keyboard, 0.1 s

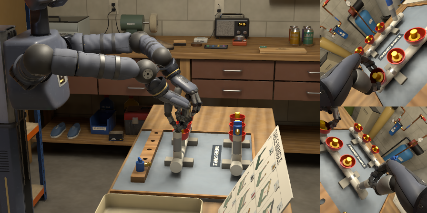R 49 573 1608, 1 100 0, 97 -1 26, 0, tips 16 44 121, 23 53 123, 6 52 123, -10 40 64, -22 40 58. L 91 612 1894, 0 100 -1, -91 1 42, 39, tips 14 -20 124, 23 -74 125, 6 -73 124, -10 -40 66, -21 -39 59. Camera 1600, 0 30 95, 100 1 0

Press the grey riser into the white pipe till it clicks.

R> f5 z6
